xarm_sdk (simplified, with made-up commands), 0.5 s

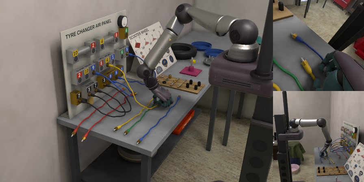R 424 -22 804, 15 -16 -98, -96 -27 -11, 11, tips 17 28 106, 17 65 108, 6 43 74, -10 40 65, -22 40 59. Base. Camera -173 1310 1616, 44 -78 -45, -87 -50 1
arm.set_servo_cartesian([423.9, -21.8, 804.4, -173.7, -11.0, -75.3])
arm.set_gripper_position(100)
arm.move_thumb(17.3, 28.1, 106.5)
arm.move_index(17.4, 65.5, 107.8)
arm.move_middle(6.4, 43.2, 73.7)
arm.move_ring(-9.7, 40.5, 65.1)
arm.move_little(-21.5, 39.9, 58.6)
base.move(0.0, 0.0, 0.0)

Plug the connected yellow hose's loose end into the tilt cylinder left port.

arm.set_servo_cartesian([429.9, -19.2, 821.8, -177.8, -22.4, -80.7])
arm.set_gripper_position(104)
arm.move_thumb(16.8, 27.8, 106.5)
arm.move_index(17.1, 65.3, 107.6)
arm.move_middle(6.4, 43.3, 74.0)
arm.move_ring(-9.7, 40.5, 66.3)
arm.move_little(-21.3, 38.9, 59.7)
base.move(0.1, 0.0, 0.0)
